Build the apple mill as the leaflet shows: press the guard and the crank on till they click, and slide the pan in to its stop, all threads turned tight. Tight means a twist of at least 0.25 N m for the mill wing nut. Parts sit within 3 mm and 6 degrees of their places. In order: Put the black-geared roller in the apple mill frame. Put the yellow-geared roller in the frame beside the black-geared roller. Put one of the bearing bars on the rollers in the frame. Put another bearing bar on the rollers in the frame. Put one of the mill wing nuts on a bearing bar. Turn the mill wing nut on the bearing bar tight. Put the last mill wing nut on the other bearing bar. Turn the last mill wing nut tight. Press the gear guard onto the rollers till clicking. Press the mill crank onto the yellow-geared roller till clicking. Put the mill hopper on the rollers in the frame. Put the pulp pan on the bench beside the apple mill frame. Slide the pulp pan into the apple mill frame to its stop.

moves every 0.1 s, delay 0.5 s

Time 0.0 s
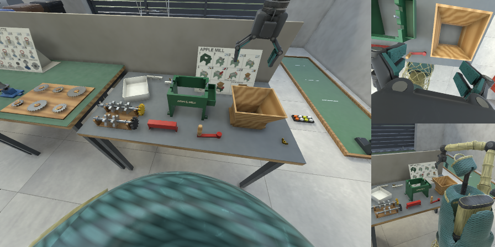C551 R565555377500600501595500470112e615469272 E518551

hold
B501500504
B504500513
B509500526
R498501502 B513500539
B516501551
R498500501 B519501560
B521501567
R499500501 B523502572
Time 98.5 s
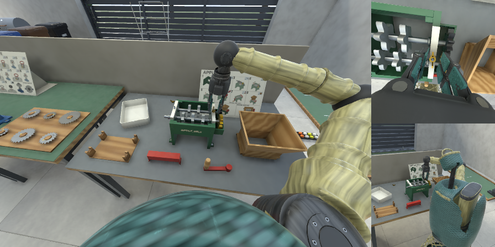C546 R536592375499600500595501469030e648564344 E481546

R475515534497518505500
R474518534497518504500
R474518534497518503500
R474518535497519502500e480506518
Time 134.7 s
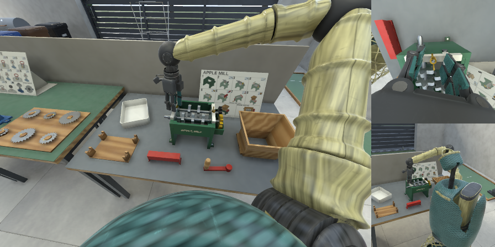C546 R485595381500600500535500594046e600510359 E481546

R500500500500448500500
R499500500500447500500e502514506
R499500499500447500500e503517507
R500500500500449501500
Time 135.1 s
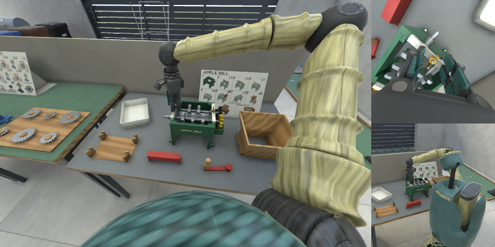C546 R485595381500600500456500590046e603518362 E481546

R500500500500449501500e501514505
R499500499500449500500
R499500499500450500500e501512505
R499499500500450501500
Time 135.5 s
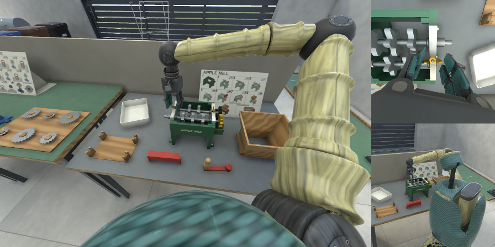C546 R485595381500600500405500530046e604524365 E481546

R501500500500453500460e502512504
R500500500500471500460
R499501500500493500460
R500500500500520500470
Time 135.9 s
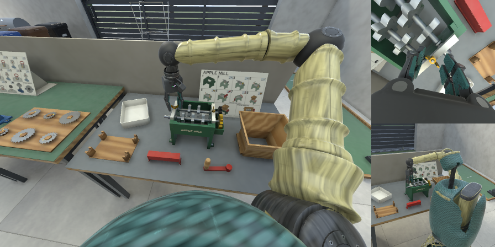C546 R486595381500600500411500455046e605530367 E481546

R499499499500541500500e500490496
R499499499500550500500
R499499499500551500500e498489496
R499499499500552499500
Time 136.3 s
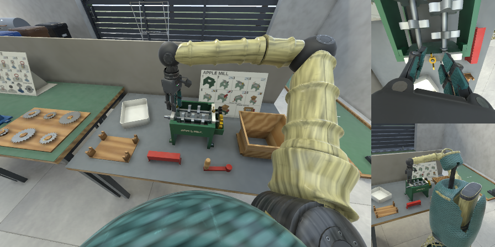C546 R485595381500600500455500411030e605535369 E481546

R499499499500552499500e497487496
R499499499500552499500
R499499499500551499500e497487495
R499499499500551499500
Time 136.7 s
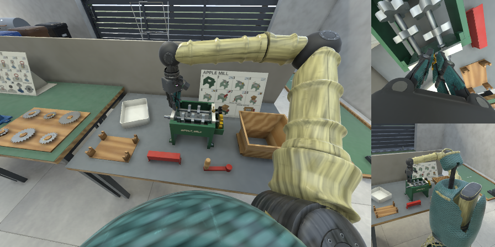C546 R486595381499600500418499443010e605531367 E481546

R499499499500551499500e496486495
R499499499500552499500
R499499499500552499500e496484494
R499499499500552499500
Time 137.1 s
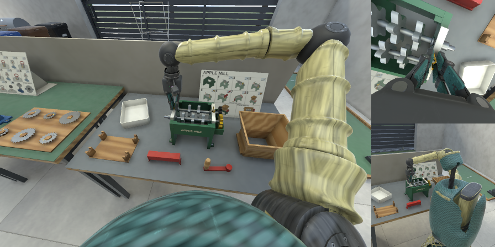C546 R486595381499600500402499518010e604526365 E481546

R499499499500552499500e495483493
R499499499500551499500
R499499499499551499500e494483492
R499499499499552499500
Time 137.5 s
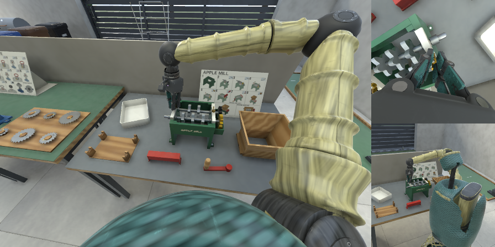C546 R486595381499600500443500582010e603519363 E481546

R499499499500552499500e492481491
R499499499500552499500
R499499499500551499500e491480490
R499499499500551499500
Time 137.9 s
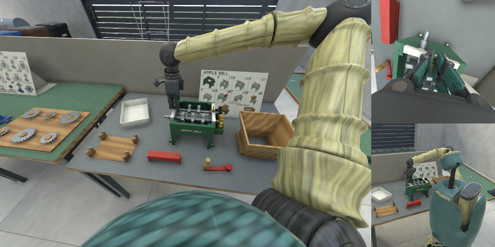C546 R486595381499600500517500598010e601512360 E481546

R499499499499551499500e488478488
R499499499499551499500
R499498499500552499500e486476486
R499498499500552499500
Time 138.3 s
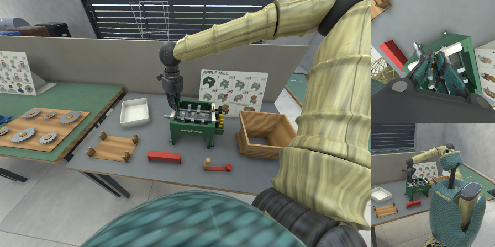C546 R486595381499600500582501557010e598504355 E481546

R499498499500551499500e482475484
R499498499500552499500
R499498499500550500500e478474481
R499498500500541499500
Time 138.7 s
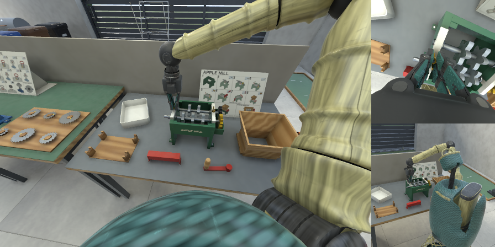C546 R486595381499600500599501483010e593494350 E481546

R500498500500532499500e484484486
R500498500500529500500
R500498500500528500500
R499498499500528499500
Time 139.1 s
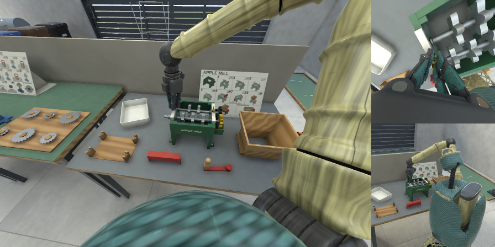C546 R485595381499600500557500418010e586483342 E481546

R499498500500526499500e471478479
R500498500500517499500
hold
hold
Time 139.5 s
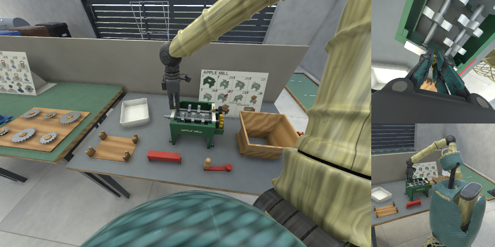C546 R486595381499600500507500400010e578475336 E481546

hold
hold
R500498500500502500520
hold
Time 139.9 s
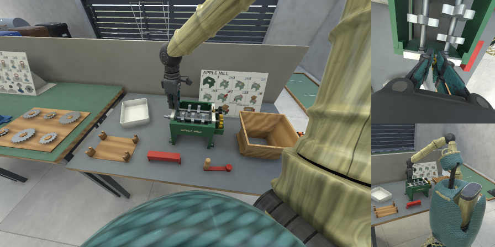C546 R486595381499600500474500403010e570469330 E481546

hold
R499500499
hold
hold
